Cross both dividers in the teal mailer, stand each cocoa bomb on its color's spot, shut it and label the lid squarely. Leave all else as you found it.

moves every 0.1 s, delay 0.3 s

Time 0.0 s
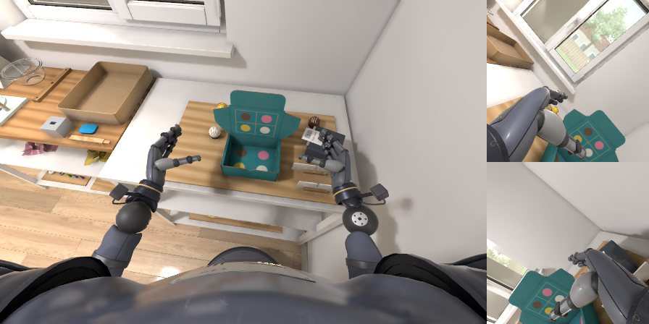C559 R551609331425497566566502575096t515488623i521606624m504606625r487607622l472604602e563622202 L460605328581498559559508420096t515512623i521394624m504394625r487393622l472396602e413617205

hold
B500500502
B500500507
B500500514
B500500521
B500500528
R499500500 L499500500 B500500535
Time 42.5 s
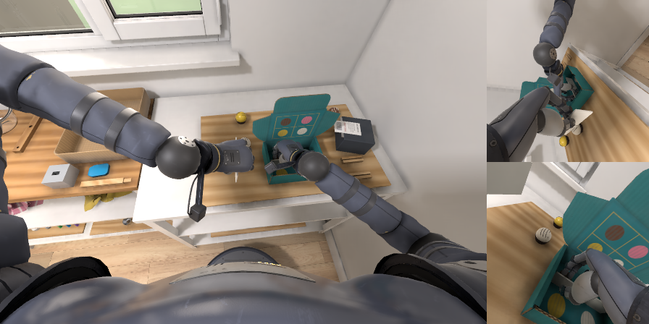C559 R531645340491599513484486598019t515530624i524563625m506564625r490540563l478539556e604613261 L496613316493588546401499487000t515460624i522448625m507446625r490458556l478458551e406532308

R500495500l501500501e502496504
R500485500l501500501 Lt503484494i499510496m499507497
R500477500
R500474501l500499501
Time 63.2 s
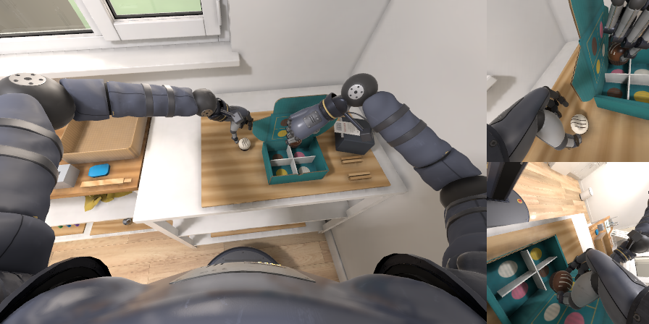C559 R540622348492592539413512453025t514518625i515572626m506543568r490541561l479541555e614589284 L500635362516598488439500421041t515492625i515415625m506456574r490459566l479461559e412556313

R500516499
R501505499
hold
hold
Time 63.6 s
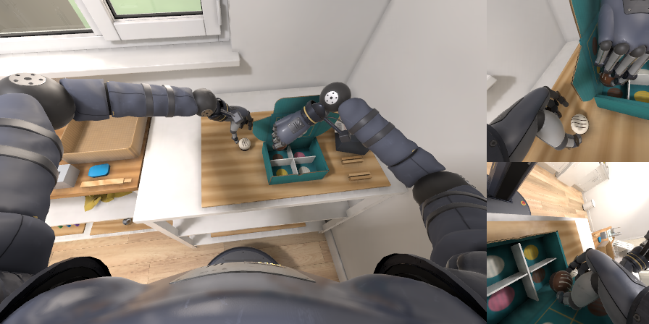C559 R532632350486592537418510444025t514518625i515572626m506543568r490541561l479541555e606594288 L500635362516598488439500421041t515492625i515415625m506456574r490459566l479461559e412556313

R500507499
R501515498
R501518498
R501518498t501506499
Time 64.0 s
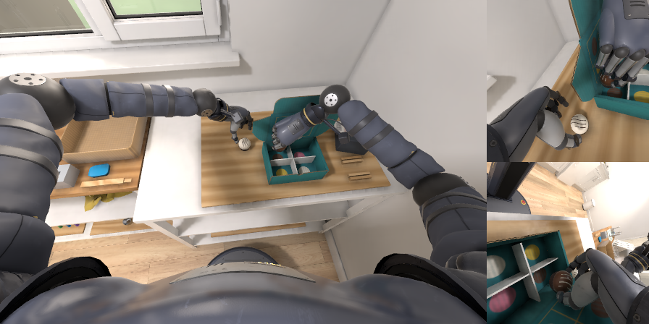C559 R532633350486592538418510444025t514518625i515572626m506543568r490541561l479541555e606594288 L500635362516598488439500421041t515492625i515415625m506456574r490459566l479461559e412556313

R500518499
R500517499
R500514499
R500509500
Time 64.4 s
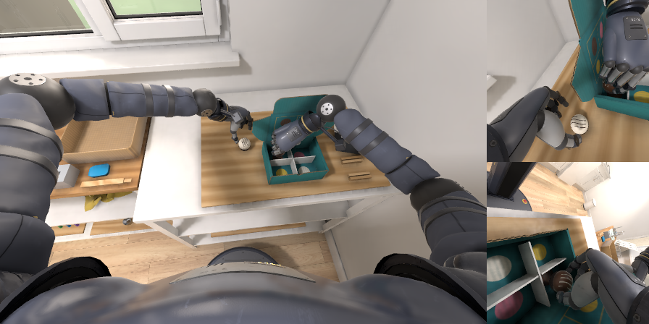C559 R533641349486592538418510444025t514518625i515572626m506543568r490541561l479541555e605597286 L500635362516598488439500421041t515492625i515415625m506456574r490459566l479461559e412556313

R500504500
hold
hold
hold
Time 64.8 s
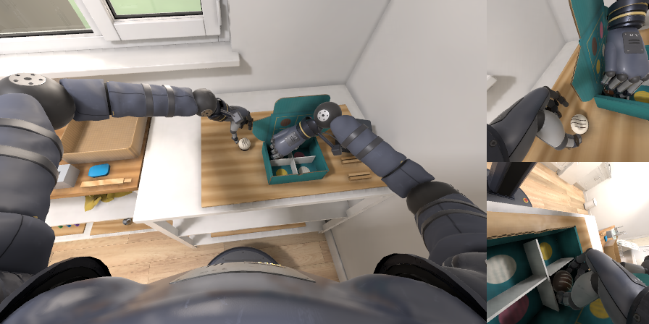C559 R533646349486592538418510444025t514518624i515572626m506543568r490541561l479541555e604599285 L500635362516598488439500421041t515492625i515415625m506456574r490459566l479461559e412556313

L501509499499500500500
L502518499
L502521499
L501519500
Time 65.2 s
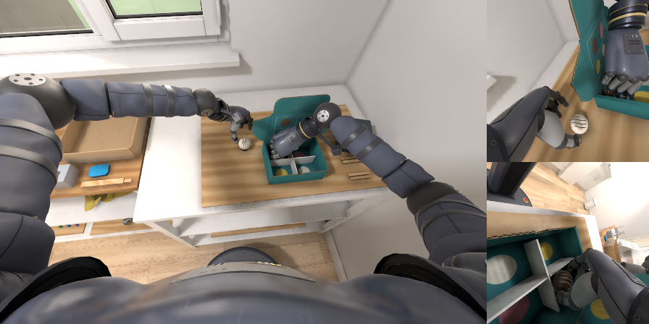C559 R533646349486592538418510444025t514518624i515572626m506543568r490541561l479541555e604599285 L500635362516598488439500421041t515492625i515415625m506456574r490459566l479461559e412556313

L500518500
L500516500
L500509500
L500503500
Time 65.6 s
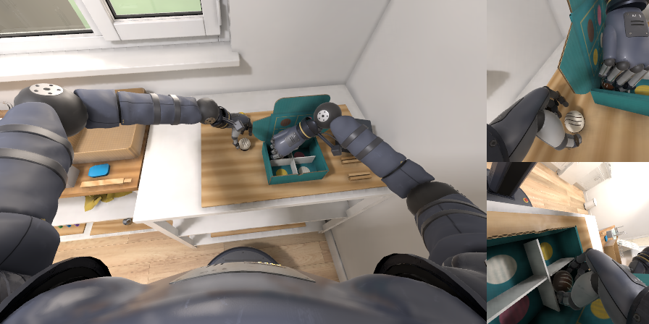C559 R533646349486592538418510444025t514518624i515572626m506543568r490541561l479541555e604599285 L500644362516598487439499421041t515492625i515415625m506456574r490459566l479461559e414561313

hold
hold
Rt501504499i500496499 Lt500497500i500504500
Rt500501500i500499500 Lt500489500i500512500
Rt500499500i500501500 Li500512500
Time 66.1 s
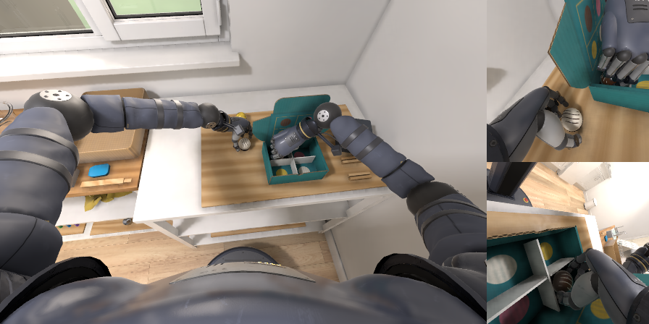C559 R533646349486592538418510444025t514518624i515572626m506543568r490541561l479541555e604599285 L500647362516598487439499421041t515492625i515415625m506456574r490459566l479461559e416564313

Rt499498500i500502500 Lt500490500i500511500
Rt500497500i500503500 Lt500492500i500505500
Lt500500499i500502499
Rt501500500i500503500m500500502r500500502l500500501 Lt500499499i500504499m500500498r500500498l500500498
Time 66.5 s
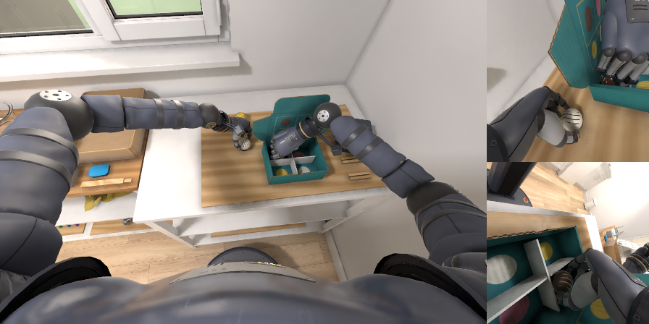C559 R533646349486592538418510444026t515517624i515573626m506543568r490541561l479541555e604599285 L500647362516598487439499421027t515483625i515426625m506456574r490459566l479461559e415564313

Rt500502500m500500504l500500502 Lt500496499i500508499m500500497r500500497
Rt500502500i500501500m500500505r500499503 Li500506500m500500497r500500497l501500497
Rr500500502l500500502 Lm500500497r500500497l501499498
R500498500m500500502r500500502 Lr500499498l500499498
R500488500l500499501 Lm500500498
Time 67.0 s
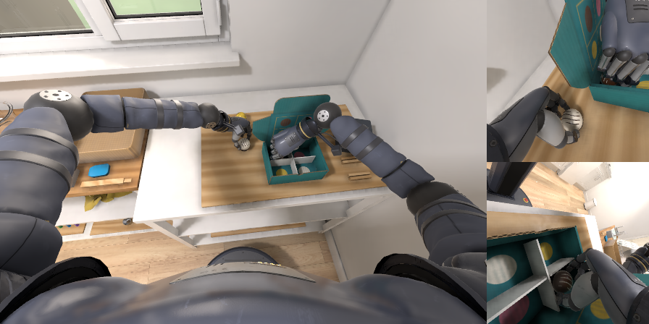C559 R533646349486592538418510444030t515515624i515577626m506543570r490541563l478540556e604599285 L500647362516598487439499421026t515483624i515428625m506456572r490459564l478461558e415564313

R500476500
R500470501l500499501
R502469500m500500501r500500501
R513471498499502499500l501500501
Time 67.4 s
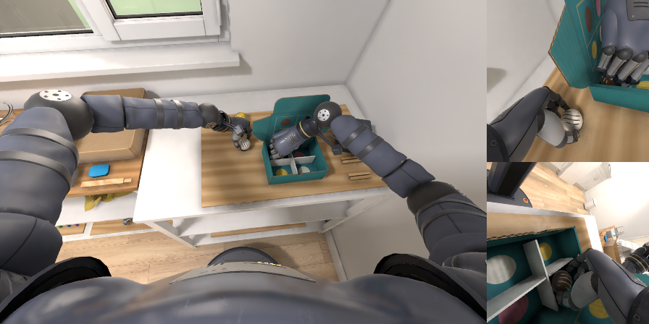C559 R533644349486592538418510444029t515516624i515577626m506543573r490541565l478540558e605598285 L500647362516598487439500421026t515483624i515428626m506456569r490459561l479460555e415564313

R527475495498505499500
R540484493498505499500
R548492492499504499500 L501498499
R551498493499504499500e527483477 L500487499e497490502
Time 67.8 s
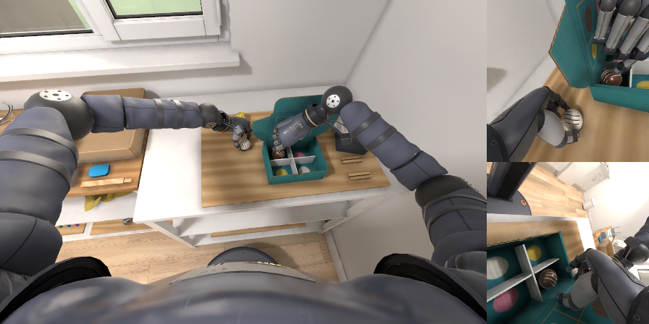C559 R535631349487592538417511445029t515517624i515577626m506543574r490541566l478539559e608594286 L500647362516598487439500421026t515483624i515428626m506456568r490459561l478460555e416564313

R551500495499504499500 L499474500e494482501
R551502498499503499500 L497462499e490475500
R551502501499503499500 L495455497e487471498
R551502506499503499500 L492450494500501500500
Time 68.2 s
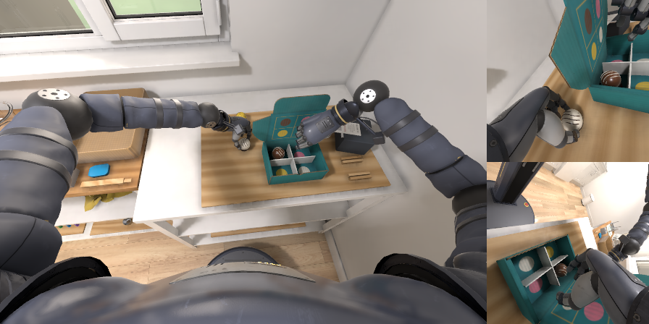C559 R554627346491593537414511451029t515517624i515577626m506543574r490541566l479539560e619587278 L500645362516598487439499421026t515483624i515428626m506456568r490459561l478460555e415563313

R550500512500504499500 L490449491
R545500520500504499500 L490451484500502501500
R540499529500505499500 L495454477e484473490
R529499539499505499500 L507464469499503500500e493476494
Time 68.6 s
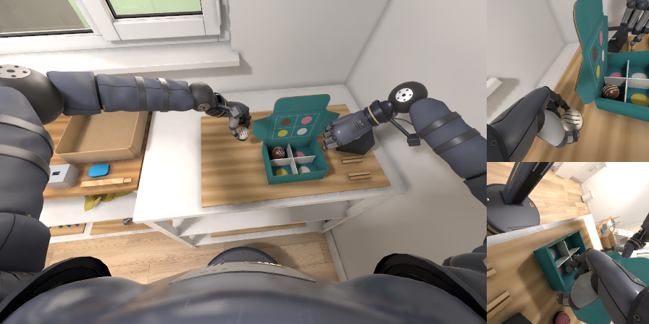C559 R577627347493593536412511455029t515517624i515577626m506543574r490541566l479539560e626581271 L498626360516598487439500421026t515483624i515428626m506456568r490459561l478460555e409551312

R517499546499506499500 L520475464499503499500
R501499550498506499500 L532488465499503500500
R488501550498506498500 L540497469499503500500
R475503547498507498500 L545504473499503499500
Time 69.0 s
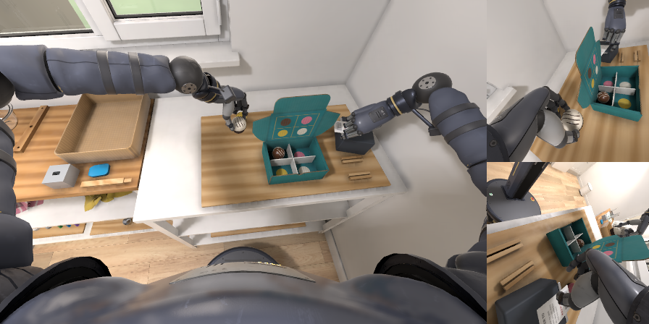C559 R594627359496593536409511461029t515517624i515577626m506543574r490541566l479539560e623580278 L497607351515598487436500423026t515483624i515428626m506456568r490459561l478460555e402540308

R466506540498508498500 L548508477500502499500e540506517
R459510527498510498500 L549511482500502499500e545507516
R456514513499511497500 L550513486500502499500e548512514
R462516501501510497500 L551515491e548515511
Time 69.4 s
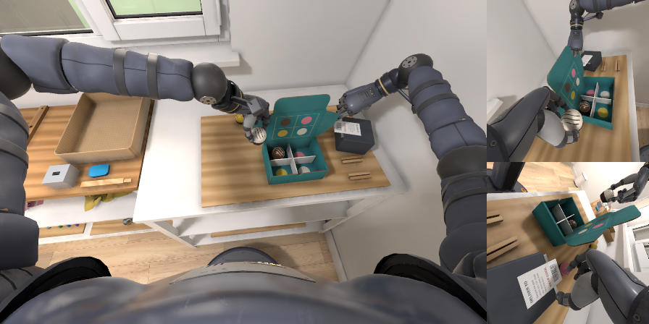C559 R591628379500595533405511469029t515517624i515577626m506543574r490541566l479539560e608579297 L513605337515598486433499426026t515483624i515428626m506456568r490459561l478460555e412539312

R472513494501508499500 L550518496501502500500e549518508
R485508494501505500500e506509492 L548522501e548519504
L545526505500501500500e544524500
L537533506500501500500e535538497
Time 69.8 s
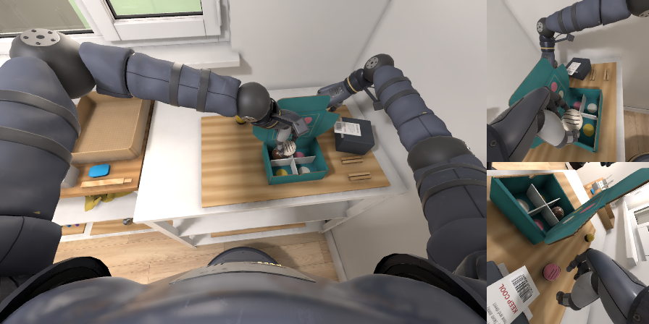C559 R574634386508595530402514483029t515517624i515577626m506543574r490541566l479539560e600582301 L535611331516598485431500427026t515483624i515428626m506456568r490459561l478460555e432544319

L527535506500502499500e523550493
L513535504e509551491
L502528502e502537492
L498517500e498521495
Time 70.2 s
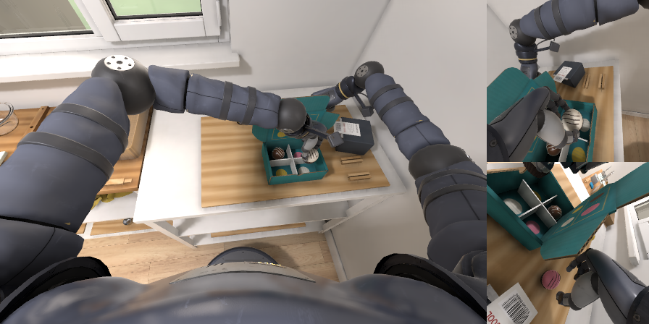C559 R570636385510595531402514488029t515517624i515577626m506543574r490541566l479539560e601584299 L554622333514598485430499429026t515483624i515428626m506456568r490459561l478460555e451555319

hold
hold
hold
L500507502501500500500e501510497
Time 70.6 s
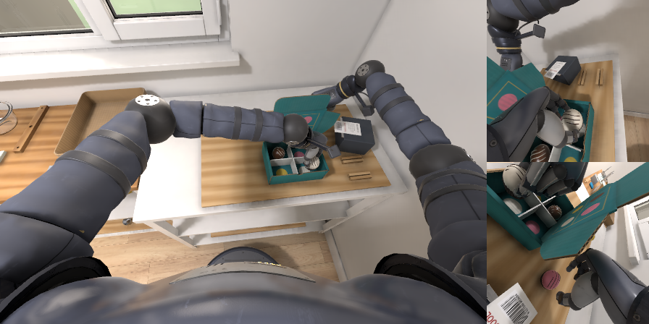C559 R570635384510595531402514488029t515517624i515577626m506543574r490541566l479539560e602584299 L558634333515598484429500430026t515483624i515428626m506456568r490459561l478460555e454570316

L500514503501500501500e502521493
L500518502e502525491
L500517500e501524491
L500517500e500523490
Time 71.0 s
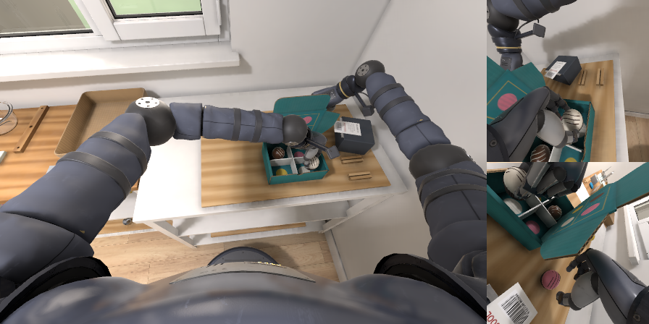C559 R570635385510595531402514488029t515517624i515577626m506543574r490541566l479539560e601584299 L558635334515598485429500430026t515483624i515428626m506456568r490459561l478460555e454572316

L500515500e501521490
L499512500e501514493
L499508500
L500504500
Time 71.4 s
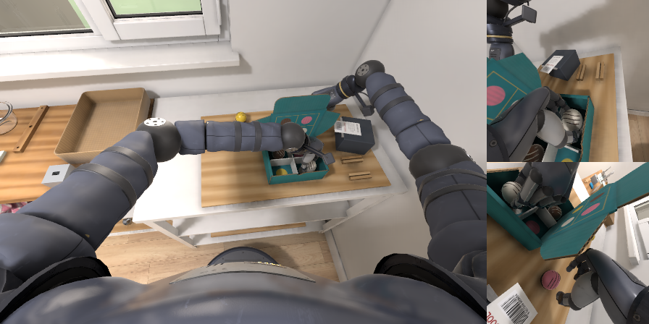C559 R570635384510595531402514488029t515517624i515577626m506543574r490541566l479539560e601584299 L558642335514598485429500430026t515483624i515428626m506456568r490459561l478460555e454583312

hold
hold
hold
R500508500t500492500i500508500
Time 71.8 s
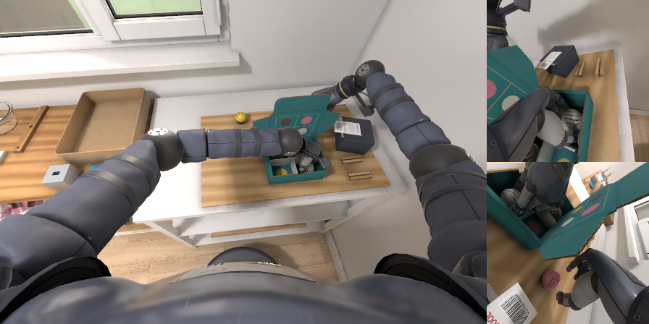C559 R570635385510595531402514488029t515517624i515577626m506543574r490541566l479539560e601584299 L558646335514598485429500430026t515483624i515428626m506456568r490459561l478460555e455587310

R501516500
R501519500
R501518500
R500517499
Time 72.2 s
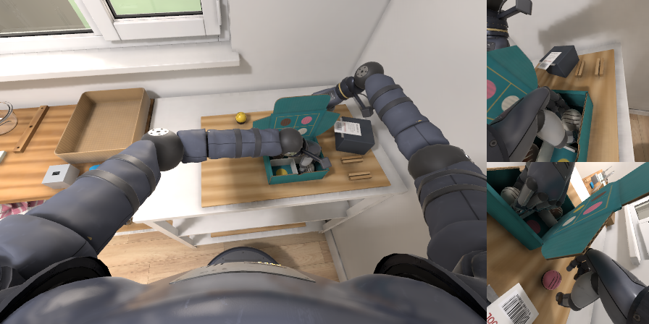C559 R570638385510595530402514488034t515513625i515581626m506543574r490541566l479539560e601585300 L558646335514598485429500430026t515483624i515428626m506456568r490459561l478460555e455587310

R500514499
R500508500
hold
hold
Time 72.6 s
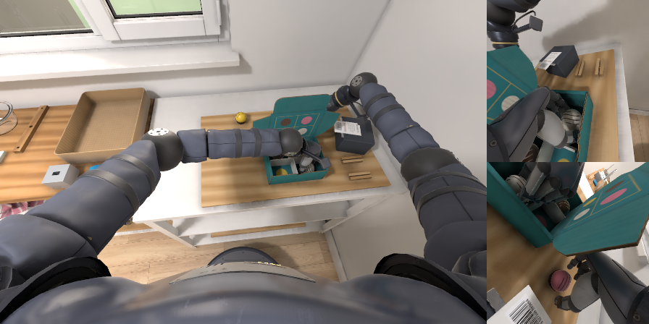C559 R571645384510595531402514488040t515509624i515585626m506543574r490541566l479539560e599587299 L558646335514598485429500430026t515483624i515428626m506456568r490459561l478460555e455587310

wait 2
Rt500506500i500497500 Lt500496500i501504499
Rt500513500i500489500 Lt500499500i500501500
Rt500513500 Lt500501500i500499500
Rt500510500i500489500 Lt500502500i500498500
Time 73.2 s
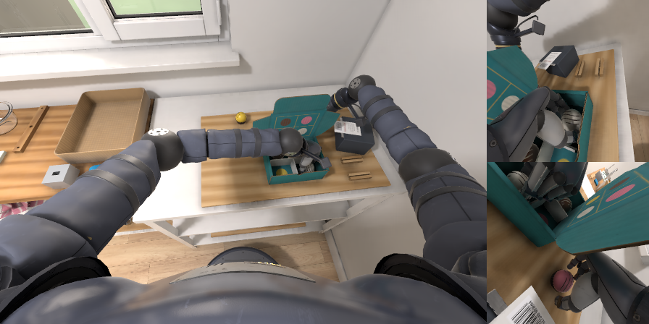C559 R571647384510595531402514488040t515509624i515585626m506543574r490541566l479539560e598588299 L558646335514598485429500430026t515483624i515428626m506456568r490459561l478460555e455587310

Rt501502499i501496499m500500499r500500499l500500499 Lt500503500i500497500
Rm500500497r500500497l500500498
Rl500500497 Lt500500499i500496500m500500502r500500502l500500501
Rt500506499i500495499m500500497r500500497 Lt500497500i500498500m500500504r500501503l500500502
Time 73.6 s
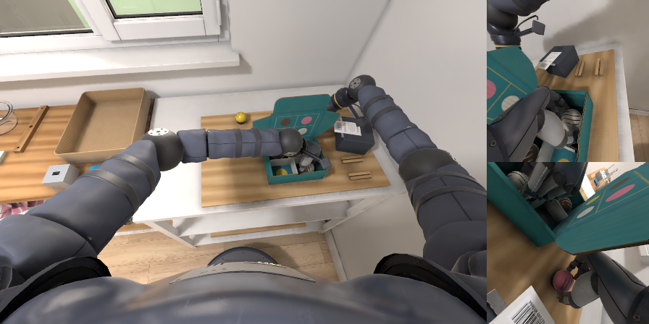C559 R571647384510595531402514488025t514520625i515576626m506543574r490541566l479539560e598588299 L558646335514598485429500430029t515485625i515426626m506456568r490459561l478460555e455587310

Ri500495500m500500497r500500497l500500498 Lm500500504
Lm500500503r500500502l500500502
L500498500m500500502r500500502
L500488500
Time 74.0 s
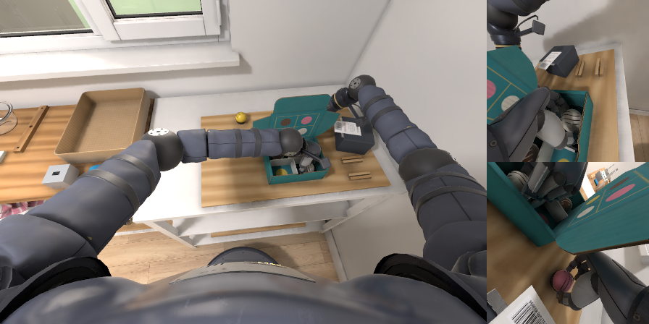C559 R571647384510595531402514488026t515519624i515575625m506543571r491541563l479540557e598588299 L558646335514598485429500430030t515485624i515423626m506457571r490459563l478460557e455587310

L500477500l501501501
L499470500l501501501
L497468499500499500500
L487469497500498501500
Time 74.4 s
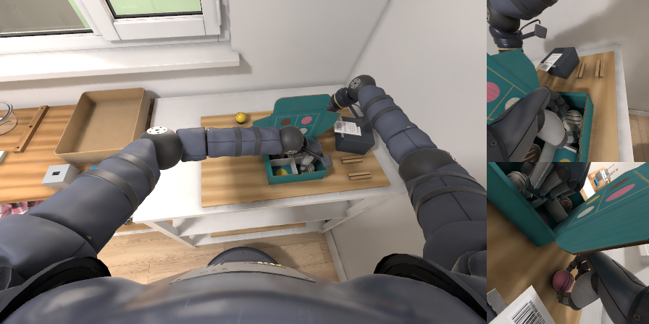C559 R571647384510595531402514488025t515519624i515575626m506543569r491541561l479540556e598588299 L558643335514598485429500430029t515483625i515423626m506457574r490460565l478460558e455586310

L474473494500496502500e475486508
L461481492500496502500e463488506
R499498500 L452489491500496502500
R499488500 L448495492500496502500
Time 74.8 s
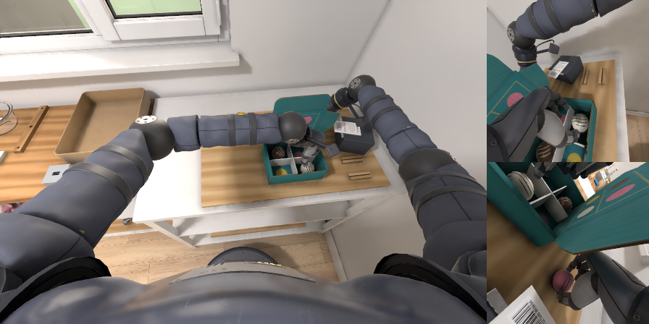C559 R571647384510595531402514488025t515519624i515575626m506543569r491541561l479540556e598588299 L554630334514598486430499428029t515483625i515423626m506457574r490460566l479461559e451580313

R501476500500499500500 L448498494500497501500
R508465501500498502500 L448500496500497501500
R515461500501496504500 L448502498500497502500e453494488
R526462498501495504500 L448503503500497503500e455490487
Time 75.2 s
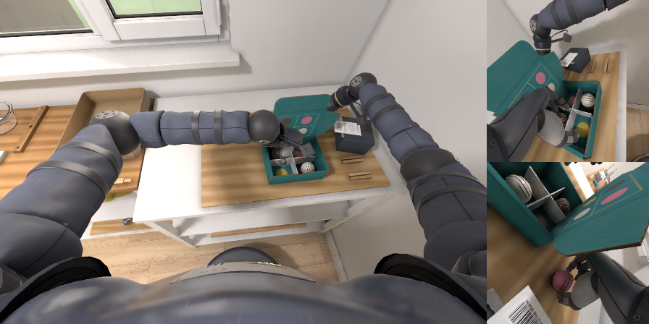C559 R571643384510595531402514487025t515519624i515575626m506543569r491541561l479540556e599587299 L534625330512598488435499424029t515483625i515423626m506457574r490460566l479461559e433577314

R535466494501493504500 L449504509500497503500e458491485
R539472486501492503500 L453505518500497503500e464492485
R538477476501490502500 L458506526500496503500e472491487
R531482466501489500500 L465506535500496503500e482491492
